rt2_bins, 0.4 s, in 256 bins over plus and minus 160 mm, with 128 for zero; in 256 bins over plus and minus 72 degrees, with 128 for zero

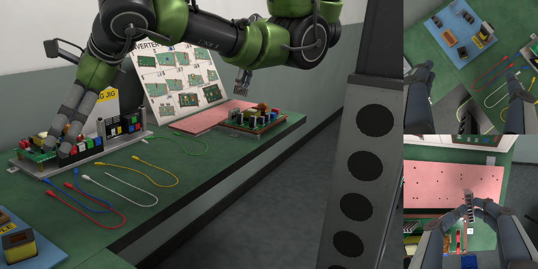R 452 -383 105, 15 -9 -98, 13 -99 11, 8, tips 0 -13 145, 12 12 147, -12 12 146. L 283 488 214, 30 40 -87, 73 -68 -6, 126, tips 0 75 145, 12 -74 147, -12 -74 147. Base. Camera -211 775 418, 55 -75 -37, -80 -60 1

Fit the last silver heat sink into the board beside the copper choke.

0 103 154 127 127 141 50 255 128 128 128 128 128 128 128 128 128 128 128 128 128 128 128 0 128 128 128 128 128 128 128 128 128 128 128 128
